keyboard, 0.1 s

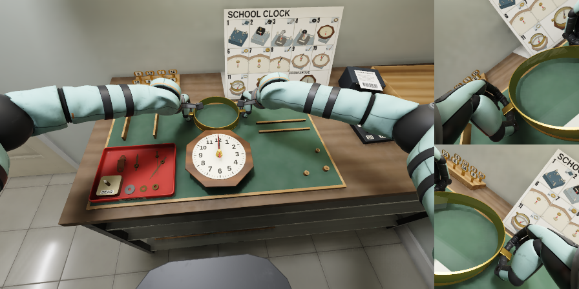R 93 481 483, -21 98 -1, -9 -1 100, 4, tips 15 26 90, 15 48 92, 6 37 55. L -88 482 467, 20 98 3, 9 1 -100, 4, tips 15 -26 90, 16 -48 92, 5 -37 55. Base. Head -5 46. Camera 520, 1 81 58, 100 -1 0

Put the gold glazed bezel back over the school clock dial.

R> r12 w2 x4 L> r12 w2 x4
